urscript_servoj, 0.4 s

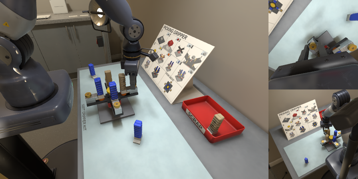R joints 2 38 107 0 36 -157, 432 -10 126, 0 0 -100, -42 -91 0, 33. Torso joints 538. Base. Camera 293 -478 466, 23 76 -61, 95 -31 -3
servoj([0.0294, 0.6567, 1.8597, 0.0035, 0.6231, -2.7417])
rq_move(178)
set_torso([0.538])
set_base([0.000, 0.000, 0.0000])

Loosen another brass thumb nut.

servoj([0.0336, 0.6550, 1.8627, 0.0165, 0.6191, -1.8816])
set_base([0.000, 0.000, 0.0001])
